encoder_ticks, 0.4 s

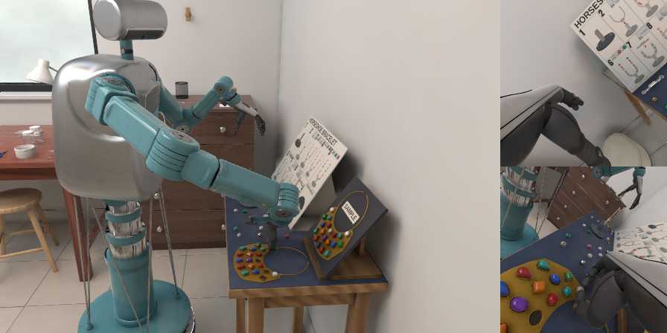R joints 76 53 -96 61 131 -64 -99, 494 -351 4, 0 0 -100, 1 100 0, 2, tips 18 34 106, 18 57 108, 6 44 63. L joints 30 34 -10 126 30 -101 27, 479 279 158, 0 0 -100, -100 0 0, 96, tips 15 12 123, 21 -106 124, 4 -106 125. Torso joints 301. Base. Camera 360 -1212 581, 8 93 -36, 100 -8 2
2917,2650,955,2739,3539,1323,916,2,18,34,106,18,57,108,6,44,63,2386,2437,1938,3480,2391,900,2352,96,15,12,123,21,-106,124,4,-106,125,301,0,0,2048

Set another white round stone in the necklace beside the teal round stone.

2927,2659,956,2756,3533,1319,930,5,18,32,106,18,59,108,6,44,66,2386,2437,1938,3480,2391,900,2352,96,15,12,123,21,-106,124,4,-106,125,301,0,0,2048
